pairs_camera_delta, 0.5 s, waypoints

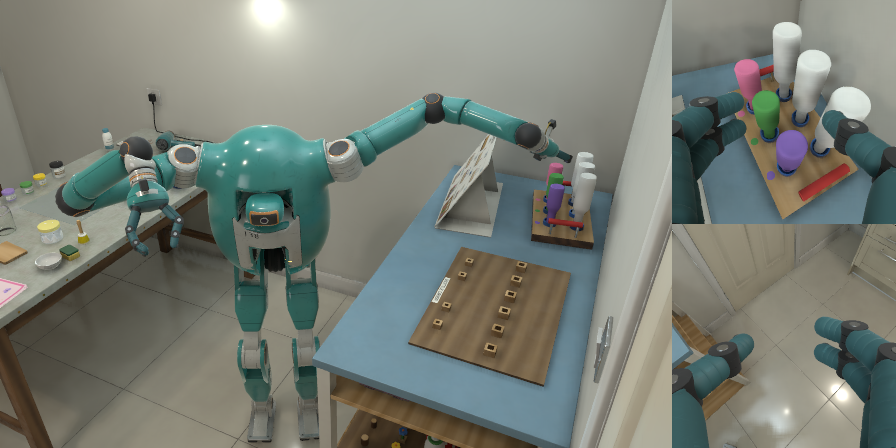R -393 46 1271, 30 91 -28, -92 21 -32, 47, tips 0 -32 145, 12 31 147, -12 32 146. L 693 -214 1807, 63 16 76, 67 38 -63, 60, tips 0 39 145, 12 -38 147, -12 -38 146. Base. Camera 1037, -1 -86 -51

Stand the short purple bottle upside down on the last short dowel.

R: position x=+0 y=+0 z=+0 grip=-1 index index_x=+0 index_y=+0 index_z=+0 middle middle_x=+0 middle_y=+0 middle_z=+0 | L: position x=-34 y=-44 z=-31 rotation rx=+0.1 ry=-0.1 rz=-0.1 grip=+1 index index_x=+0 index_y=+0 index_z=+0 middle middle_x=+0 middle_y=+0 middle_z=+0 | base forward=+0 left=+0 turn_left=+0.0
